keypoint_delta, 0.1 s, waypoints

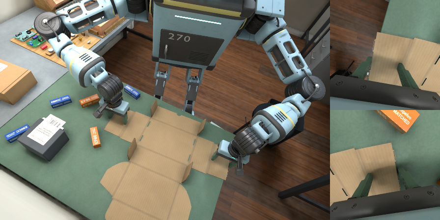R -125 763 469, 4 100 -2, -93 5 36, 67. L 332 764 293, -6 100 2, -93 -6 36, 66. Base. Camera 777, 10 82 57, 99 -12 0

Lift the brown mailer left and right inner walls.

R505496498500498501509500497 L494495502503499499495499502 B500500500
